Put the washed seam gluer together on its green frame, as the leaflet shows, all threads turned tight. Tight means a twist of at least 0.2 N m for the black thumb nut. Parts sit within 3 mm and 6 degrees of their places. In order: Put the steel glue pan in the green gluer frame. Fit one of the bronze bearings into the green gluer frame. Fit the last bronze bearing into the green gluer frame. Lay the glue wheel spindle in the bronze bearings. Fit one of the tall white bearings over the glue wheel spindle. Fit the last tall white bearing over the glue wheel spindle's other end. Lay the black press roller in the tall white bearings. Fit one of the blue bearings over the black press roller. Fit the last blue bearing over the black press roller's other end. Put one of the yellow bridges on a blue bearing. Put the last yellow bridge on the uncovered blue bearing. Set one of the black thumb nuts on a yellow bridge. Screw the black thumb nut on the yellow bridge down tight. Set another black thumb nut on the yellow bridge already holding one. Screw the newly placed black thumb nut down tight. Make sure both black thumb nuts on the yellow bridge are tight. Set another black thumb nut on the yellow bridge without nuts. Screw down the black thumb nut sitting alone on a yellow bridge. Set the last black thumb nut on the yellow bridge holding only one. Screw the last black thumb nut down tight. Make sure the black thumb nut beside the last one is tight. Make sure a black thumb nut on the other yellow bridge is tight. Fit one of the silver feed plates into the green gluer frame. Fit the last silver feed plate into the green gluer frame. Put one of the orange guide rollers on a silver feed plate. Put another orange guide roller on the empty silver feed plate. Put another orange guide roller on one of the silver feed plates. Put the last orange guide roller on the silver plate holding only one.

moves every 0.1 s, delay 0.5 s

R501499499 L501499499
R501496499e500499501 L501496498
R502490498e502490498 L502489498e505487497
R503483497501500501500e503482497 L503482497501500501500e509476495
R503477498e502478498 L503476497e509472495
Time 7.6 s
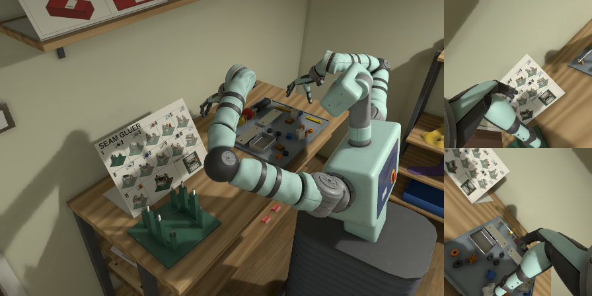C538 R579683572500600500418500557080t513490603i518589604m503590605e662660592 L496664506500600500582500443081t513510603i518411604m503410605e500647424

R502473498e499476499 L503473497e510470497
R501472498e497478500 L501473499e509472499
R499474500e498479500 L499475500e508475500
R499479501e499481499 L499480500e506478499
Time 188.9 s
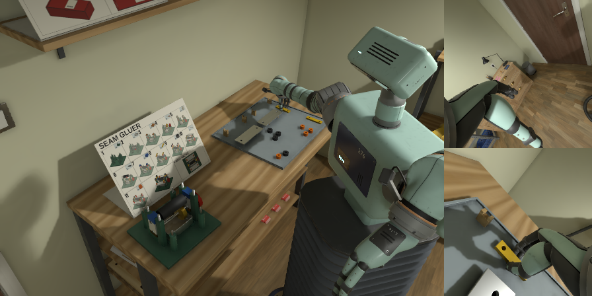C538 R580743652500600500562500578014t513524605i517552605m503552605e597685567 L556629332500600500584500555081t513510603i518411604m503410605e636619318

R493467489500495500500
R485472475500490500500
R476480463500484500500
R472486458500482500500
R471489457499482500500e517512485
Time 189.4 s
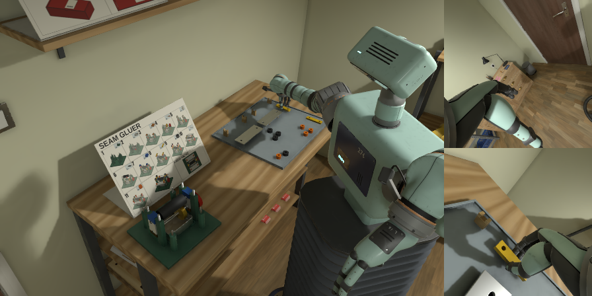C538 R580740652500600500562500578014t513524605i518552605m503551605e599684567 L556629333500600500584500555081t513510603i518411604m503410605e636619318

R470490457499482500500t500519494e514509488
R470490457499481500500
R470489456499481500500
R470489456499481500500
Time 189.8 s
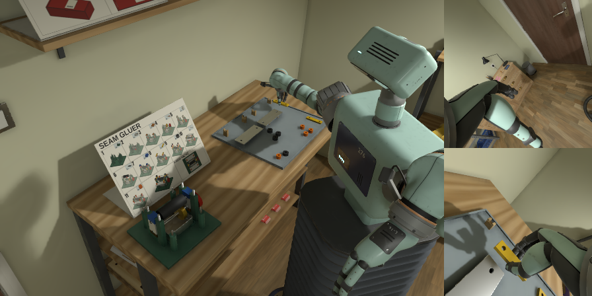C538 R573728642500600501549499587014t513524605i518552605m503551605e608689563 L556629332500600500584500555081t513510603i518411604m503410605e636619318

R470490457499482500500
R470490457499482500500
R470489457499481500500e498502499
R470489457499481500500e495500501
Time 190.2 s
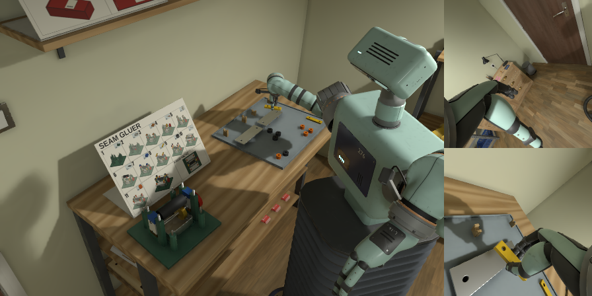C538 R559723621500600501520499598015t512524605i518552605m503552605e615695556 L556629332500600500584500555081t513510603i518411604m503410605e636619318

R470490457498481500500e491502502
R470490457499481500500e488502503
R470490457499482500500
R470489457499482501500
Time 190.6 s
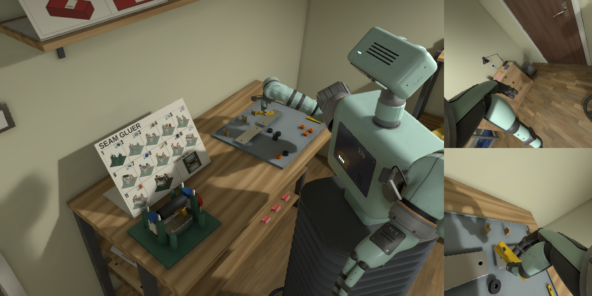C538 R546719602500600501492499600015t512524605i518552605m503552605e615697554 L556629332500600500584500555081t513510603i518411604m503410605e636619318

R470489457499481500500
R470489457499481500500
R470489457499481500500
R470489457499481500500
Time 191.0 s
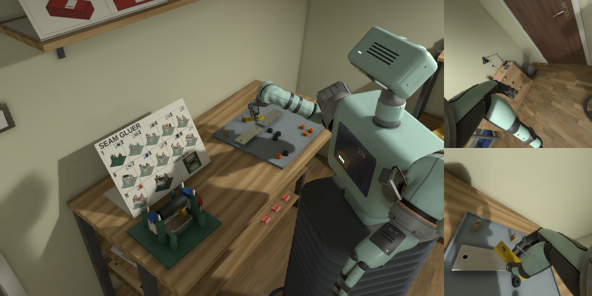C538 R535716585500600501468499595015t512524605i518552605m503552605e612697554 L556629332500600500584500555081t513510603i518411604m503410605e636619318

R470489457499481500500
R470489457499481500500
R471489457499481501500
R471489457499481501500
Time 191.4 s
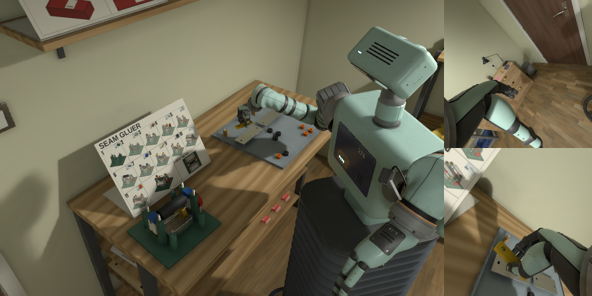C538 R520711564500600501440499580015t512524605i518552605m503552605e599698557 L556629332500600500584500555081t513510603i518411604m503410605e636619318

R471489457499482500500
R471489457499481500500
R471490456499481500500e460499487
R471491456499481500500e461500483
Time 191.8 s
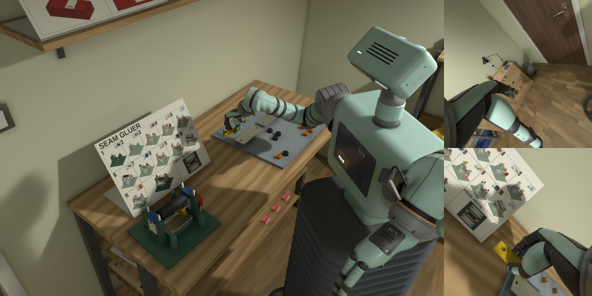C538 R507706545500600501420500560015t512525605i518552605m503552605e584697558 L555629332500600500584500555081t513510603i518411604m503410605e636619318

R472492456499481501500e463499481
R473492456499482501500e464499479
R473493455499482501500e465498476
R473493455499481501500e467497474
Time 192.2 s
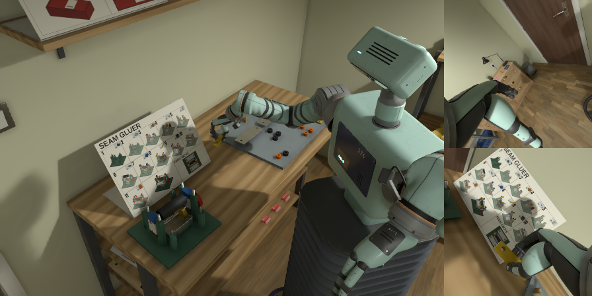C538 R494702526500600501406500535015t512525605i518552605m503552605e566696555 L555629332500600500584500555081t513510603i518411604m503410605e636619318

R474494455499481500500e469496473
R474495455500481500500t503519494m501493497e471495471
R474496455499481501500
R474497454499482501500
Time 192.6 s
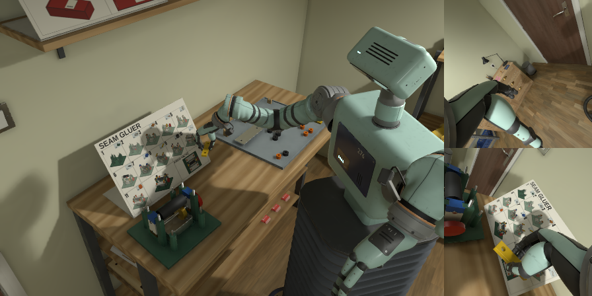C538 R482700506500600500400500508015t512525605i518552605m503552605e550695545 L555629332500600500584500555081t513510603i518411604m503410605e636619318

R475498454499481501500
R475498454499481501500
R475498454499482501500
R475498455499482501500
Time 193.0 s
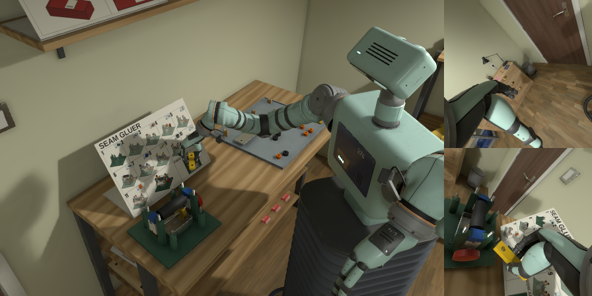C538 R470698487501600501402501479015t512525605i518552605m503552605e536693533 L555629332500600500584500555081t513510603i518411604m503410605e636619318

R476499457500482501500
R479501460500484501500
R483505467499487501500
R486508475499490501500
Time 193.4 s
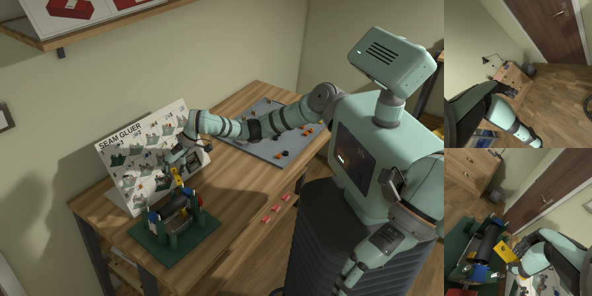C538 R458698466501600500412501453015t512525605i518552605m504552605e526687518 L555629332500600500584500555081t513510603i518411604m503410605e636619318

R491510485499493501500
R496510494
R499506499
R501501501500500501500
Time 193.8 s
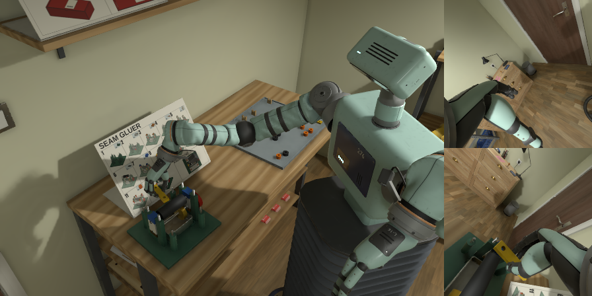C538 R449698449501600501425501434015t512525605i518552605m504552605e520681506 L555629332500600500584500555081t513510603i518411604m503410605e636619318

hold
hold
hold
hold
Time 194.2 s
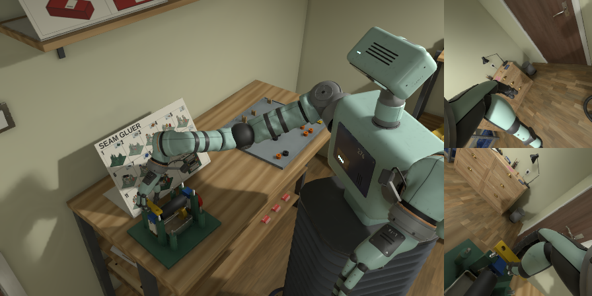C538 R445704441500600500433500426015t512525605i518552605m504552605e518678499 L555629332500600500584500555081t513510603i518411604m503410605e636619318

R501498502
R502498503
hold
R501498502
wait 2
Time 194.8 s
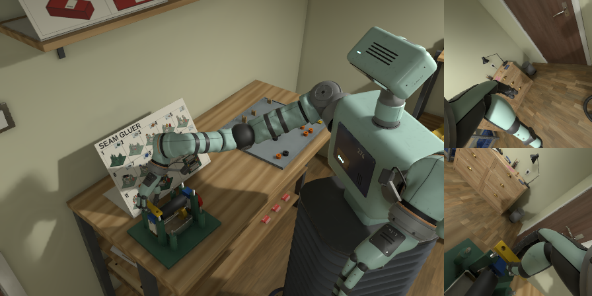C538 R445704441500600500433500426015t512525605i518552605m504552605e518678499 L555629332500600500584500555081t513510603i518411604m503410605e636619318

R501498501
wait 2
R501499501
R502501501500499500500
R502503501500498501500
R501504501
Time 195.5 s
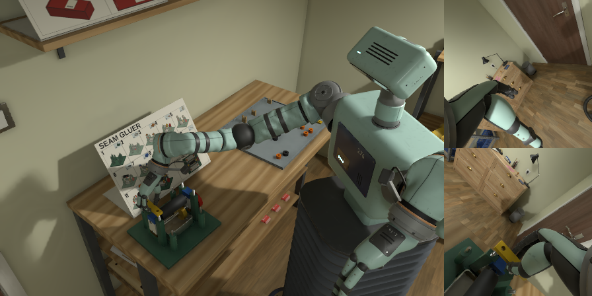C538 R445704442500600500433500426015t512525605i518552605m504552605e518679499 L555629332500600500584500555081t513510603i518411604m503410605e636619318

R501504501
R501504501
R501503501
hold
hold
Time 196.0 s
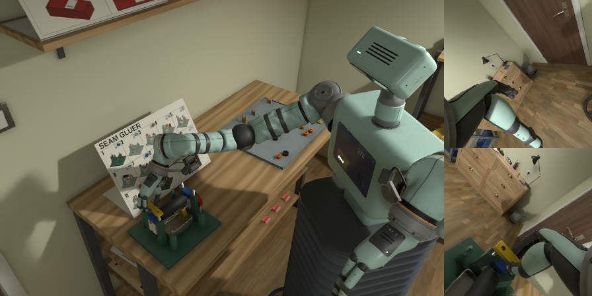C538 R445705442499600500434500425015t512525605i518552605m504552605e518679500 L555629332500600500584500555081t513510603i518411604m503410605e636619318

hold
R501502501
R501506501
R501506501
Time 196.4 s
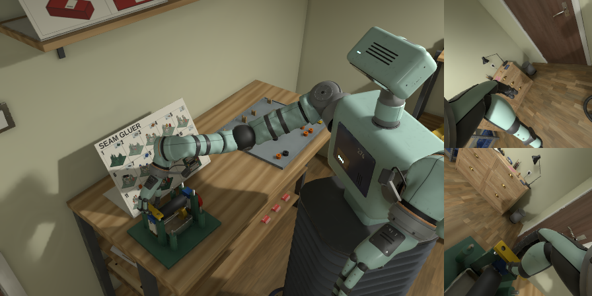C538 R445707442499600500434500425015t512525605i518552605m504552605e519680499 L555629332500600500584500555081t513510603i518411604m503410605e636619318

R501505501
R501504501
R501503501t501514496i500492498m500495498
Rt500505499i500497499m500498499
Rt500499500i500501500m500501500
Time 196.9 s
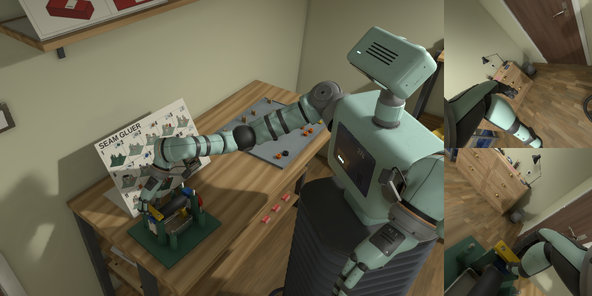C538 R445709442499600500434500425015t512525605i518552605m504552605e519681499 L555629332500600500584500555081t513510603i518411604m503410605e636619318

Rt500499500m500501500
Rt500498500i500502500m500502500
Rt500498500i500502500m500502500
Rt500495500i500506500m500506500
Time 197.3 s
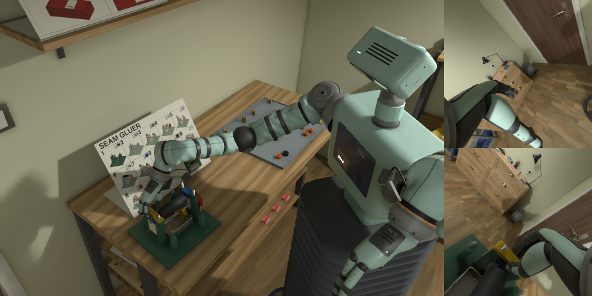C538 R445712442499600500434500425015t512524605i518552605m504552605e520681499 L555629332500600500584500555081t513510603i518411604m503410605e636619318

Rt500495500i500506500m500507500
Ri500505500
hold
hold
Ri500501500
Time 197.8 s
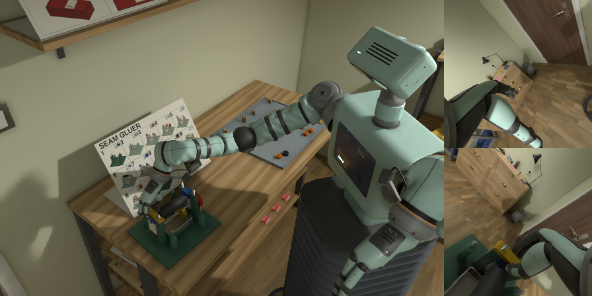C538 R445712442499600500434500425021t512521605i518555605m504555605e520682499 L555629332500600500584500555081t513510603i518411604m503410605e636619318

Rt501500500
hold
hold
R501491501
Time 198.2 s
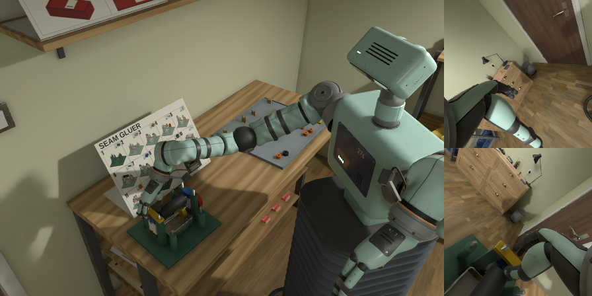C538 R445712442499600500434500425032t512517605i518562605m503561605e520682499 L555629332500600500584500555081t513510603i518411604m503410605e636619318

R502482503t500499500i500501500m500501500
R503474508500502500500
R505469515500505500500
R509475530500510500500
R512485544500514500500e509512530
R514493551500517499500
R514498553500518499500
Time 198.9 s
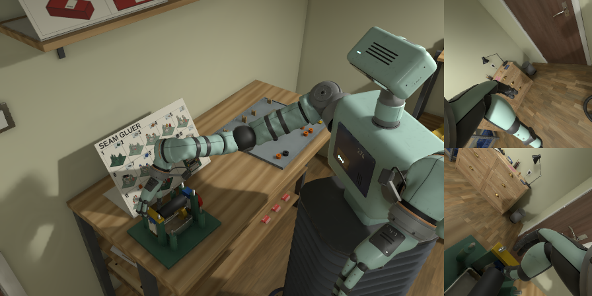C538 R446707442499600500434500425032t513517605i518562605m503562605e519680501 L555629332500600500584500555081t513510603i518411604m503410605e636619318

R514499553500517499500
R514499552500517499500
R515500552501518500500
R515500552501518500500e521508529
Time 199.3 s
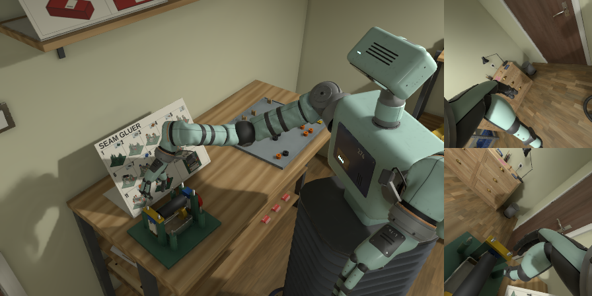C538 R449698457499600501422499438033t513516605i518563605m503562605e522684514 L555629332500600500584500555081t513510603i518411604m503410605e636619318

R516500552500518499500
R518501550500518499500
R521502548500518499500
R523502547500518499500
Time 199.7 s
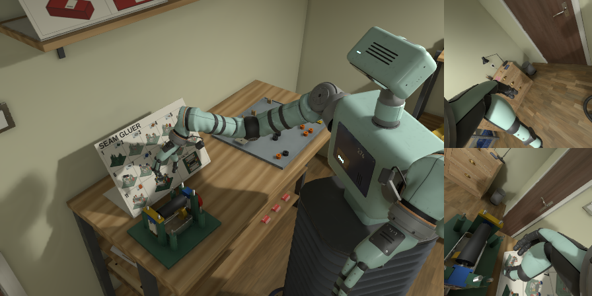C538 R455698479499600500408499461033t513516605i518563605m503562605e531688529 L555629332500600500584500555081t513510603i518411604m503410605e636619318

R525503546500518500500
R527504544501518500500e530505520
R529505542501518499500e531506518
R531506540500518499500e532504517
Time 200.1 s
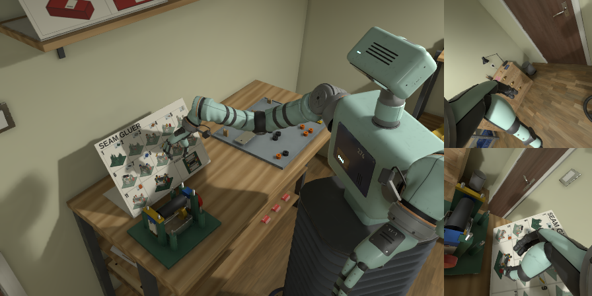C538 R463698502499600501401499487033t513516605i518563605m503562605e541690542 L555629332500600500584500555081t513510603i518411604m503410605e636619318

R534506538500518499500e535504516
R536507537500519499500
R539508535501519499500
R541509533501518499500
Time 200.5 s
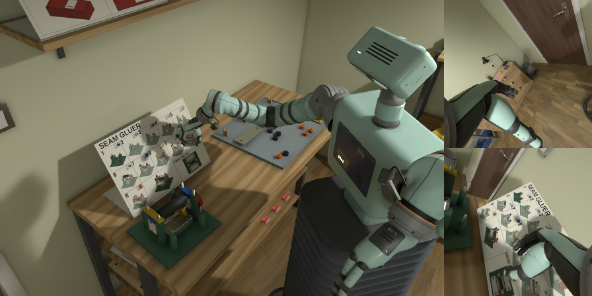C538 R474700521499600501401499514033t513516605i518563605m503562605e555692552 L555629332500600500584500555081t513510603i518411604m503410605e636619318

R543509532500518500500
R544510531500518500500e544507500
R544510530500518499500e543507497
R544510530500518499500e543504495
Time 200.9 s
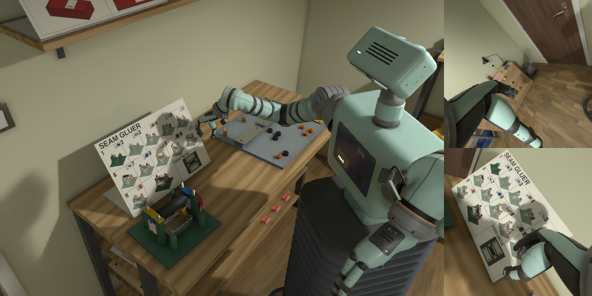C538 R487702536500600500407500538033t513516605i518563605m503562605e567694557 L555629332500600500584500555081t513510603i518411604m503410605e636619318

R544510530500518499500
R544510530501518499500
R544511530501518499500
R544511530500518499500
